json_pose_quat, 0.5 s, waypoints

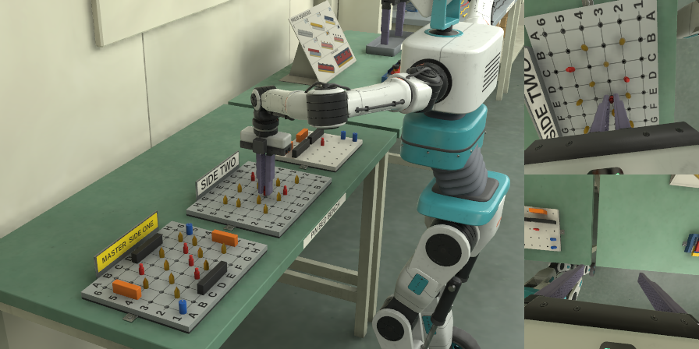R 360 -423 279, 0 0 -100, 0 -100 0, 128. L 410 366 25, 1 0 -100, -100 -5 -1, 10. Base. Camera -422 1834 856, 45 -79 -42, -87 -50 -1
{"right": {"position": [0.360, -0.423, 0.279], "rotation": [0.000, -1.000, 0.001, 0.000], "gripper": 0.128}, "left": {"position": [0.410, 0.366, 0.025], "rotation": [0.002, -0.726, 0.688, -0.003], "gripper": 0.010}, "base": [0.000, 0.000, 0.000]}

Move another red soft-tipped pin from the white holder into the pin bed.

{"left": {"position": [0.410, 0.366, 0.017], "rotation": [0.001, -0.726, 0.688, -0.001], "gripper": 0.000}}
